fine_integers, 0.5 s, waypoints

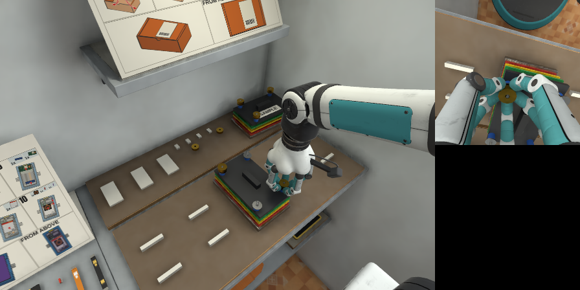R 408 -66 107, 0 -1 -100, 63 77 0, 18, tips 0 -18 146, 17 -5 146, 8 15 146, -10 13 146, -16 -6 146. Base. Camera 186 309 648, 57 -42 -70, -60 -80 -1
40767,-6554,10680,10585,29566,-82,1844,0,-1826,14614,1693,-451,14637,812,1477,14637,-1028,1295,14591,-1577,-642,14625,0,0,0

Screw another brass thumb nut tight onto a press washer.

40730,-6524,10719,23787,20425,-65,344,0,-81,13621,-805,247,13039,-272,-929,13041,351,-644,13096,712,492,13027,-6,7,-1
